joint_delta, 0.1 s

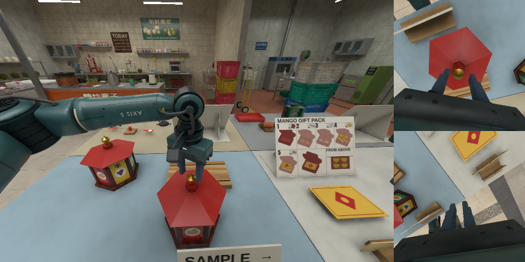R joints 28 131 -18 119 -51 86 34, 270 -423 317, 0 0 -100, -39 -92 0, 16. L joints 104 16 -88 100 -77 93 -128, 395 0 235, 1 0 -100, 54 84 0, 46. Torso joints 373. Base. Camera 120 -5 528, 87 -4 -48, -5 -100 0

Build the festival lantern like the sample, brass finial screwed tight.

R500500501500500500500500 L545531523495550538551500 B500500500
